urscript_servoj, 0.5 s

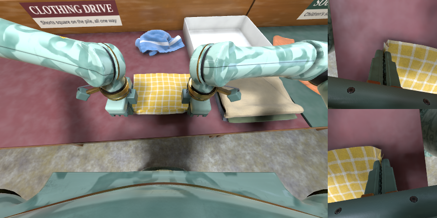R joints 99 33 -87 132 123 -116 48, 382 -99 46, 3 -1 -100, -100 1 -3, 2. L joints 120 36 -109 134 117 -89 31, 381 126 44, 1 0 -100, 100 -2 1, 2. Torso joints 193. Base. Head 0 62. Camera 198 0 405, 47 0 -88, 0 -100 0
servoj([1.7216, 0.5677, -1.5121, 2.3003, 2.1424, -2.0237, 0.8440]) # right
rq_move(250) # right
servoj([2.0977, 0.6356, -1.9028, 2.3398, 2.0443, -1.5506, 0.5349]) # left
rq_move(250) # left
set_torso([0.193])
set_base([0.000, 0.000, 0.0000])
set_head([0.0007, 1.0832])

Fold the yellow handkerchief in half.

servoj([1.8095, 0.5669, -1.4693, 2.1569, 2.3167, -2.0489, 0.7251]) # right
rq_move(249) # right
servoj([2.1605, 0.6333, -1.8578, 2.1856, 2.2587, -1.6178, 0.3805]) # left
rq_move(255) # left
set_base([0.000, 0.000, 0.0001])
